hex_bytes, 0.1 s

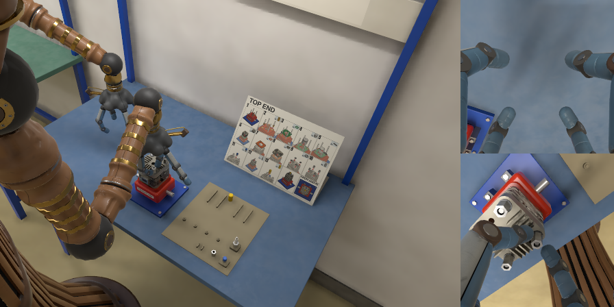R -186 921 858, 0 100 0, -49 0 -87, 21, tips 0 -21 179, 143 0 160, 0 20 179, -146 0 158. L -373 993 1160, 0 100 0, -63 0 78, 101, tips 0 60 179, 61 0 179, 0 -60 179, -60 0 179. Base. Camera 1108, 6 69 72, 100 -9 0

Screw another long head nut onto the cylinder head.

800800800800800800F188008008008008008008008008008008008008008008008008008007BE800800800800800800800800800800800800800800800
